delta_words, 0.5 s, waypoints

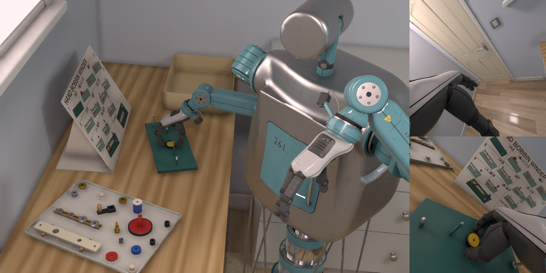R -64 1156 1703, 0 100 -3, -98 0 18, 42, tips 15 18 124, 24 75 126, 7 75 125. L 215 684 839, 0 100 0, 76 0 65, 96, tips 15 12 123, 21 -106 124, 4 -106 125. Base. Camera 1188, 3 55 83, 100 -5 0

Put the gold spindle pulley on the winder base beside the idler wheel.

R left 5 up 52 near 14 tipaway 0 open 1t500500500i500500500m500500500
